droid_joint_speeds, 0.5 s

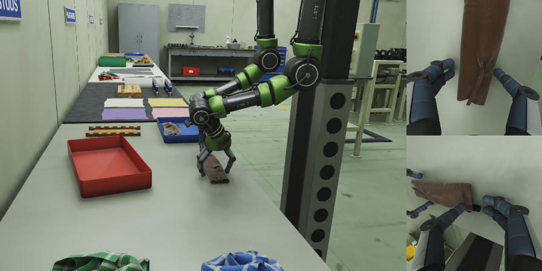R joints 5 -14 76 70 -85 62, 313 -68 849, 0 50 -87, -1 -87 -50, 30, tips 0 -24 145, 12 23 146, -12 23 147. L joints -11 -5 78 15 -111 7, 327 123 841, 0 -18 -98, -100 0 0, 72, tips 0 45 145, 12 -44 146, -12 -44 147. Torso joints 830. Base. Camera 637 1257 1316, -22 -93 -29, -98 21 4

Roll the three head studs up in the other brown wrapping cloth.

[-0.10, 0.00, 0.01, 0.04, 0.08, 0.03, 0.76, 0.000, 0.000, 0.000, 0.000, 0.000, 0.000, 0.000, 0.000, 0.000, 0.00, 0.00, 0.00, 0.00, 0.00, 0.00, 0.43, 0.000, 0.000, 0.000, 0.000, 0.000, 0.000, 0.000, 0.000, 0.000, 0.000, 0.000, 0.000, 0.000]
